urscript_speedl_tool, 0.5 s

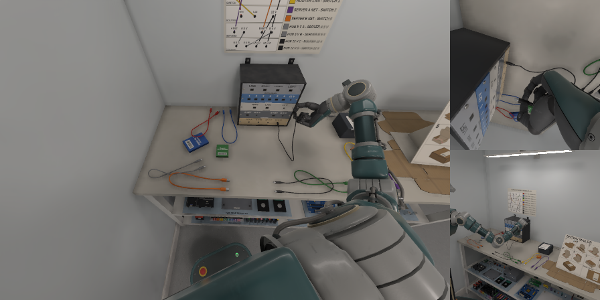R 283 459 516, -89 21 39, 18 98 -13, 0, tips 18 35 106, 20 54 108, 7 45 63, -10 43 56, -22 42 51. Base. Camera 632, 0 82 58, 100 0 0

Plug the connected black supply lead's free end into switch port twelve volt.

speedl(in_tool([0.053, -0.005, 0.019, 0.01, 0.02, -0.01]), a=5)
rq_move(255)
set_thumb([0.000, 0.000, 0.000])
set_index([0.000, 0.000, 0.000])
set_middle([0.000, 0.000, 0.000])
set_ring([0.000, 0.000, 0.000])
set_little([0.000, 0.000, 0.000])
set_base([0.000, 0.000, 0.000])
